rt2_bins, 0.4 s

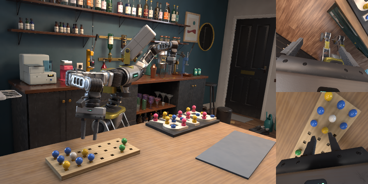R 178 -742 102, 6 -24 -97, -97 -23 0, 37. L 314 254 283, 0 0 -100, 0 -100 0, 110. Base. Camera 619 -1512 473, -30 93 -20, 95 31 6

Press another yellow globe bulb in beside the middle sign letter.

0 122 118 115 127 128 127 168 128 128 128 128 128 128 0 128 128 128
